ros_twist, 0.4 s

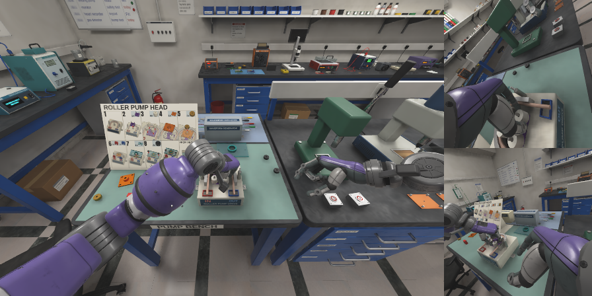R 386 -237 185, -19 68 -71, 96 27 0, 26, tips 15 18 124, 15 75 125, 6 44 74, -10 40 66. L 477 -15 95, 13 13 -98, -69 73 0, 16, tips 15 -24 125, 16 -66 126, 6 -45 63, -10 -43 55. Base. Head 0 41. Camera 135 0 544, 75 0 -66, 0 -100 0

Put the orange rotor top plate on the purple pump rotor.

right_twist: {linear: {x: 0.000, y: 0.000, z: 0.000}, angular: {x: 0.00, y: 0.00, z: 0.00}}
right_gripper: {position: 0.026}
right_thumb: {thumb_x: 0.000, thumb_y: 0.000, thumb_z: 0.000}
right_index: {index_x: 0.000, index_y: 0.000, index_z: 0.000}
right_middle: {middle_x: 0.000, middle_y: 0.000, middle_z: 0.000}
right_ring: {ring_x: 0.000, ring_y: 0.000, ring_z: 0.000}
left_twist: {linear: {x: 0.000, y: 0.000, z: 0.017}, angular: {x: 0.00, y: 0.00, z: 0.00}}
left_gripper: {position: 0.017}
left_thumb: {thumb_x: 0.000, thumb_y: 0.000, thumb_z: 0.000}
left_index: {index_x: 0.000, index_y: 0.000, index_z: 0.000}
left_middle: {middle_x: 0.000, middle_y: 0.004, middle_z: 0.022}
left_ring: {ring_x: 0.000, ring_y: 0.008, ring_z: 0.023}
cmd_vel: {linear: {x: 0.000, y: 0.000}, angular: {z: 0.000}}
head: {pan: 0.00, tilt: 0.00}
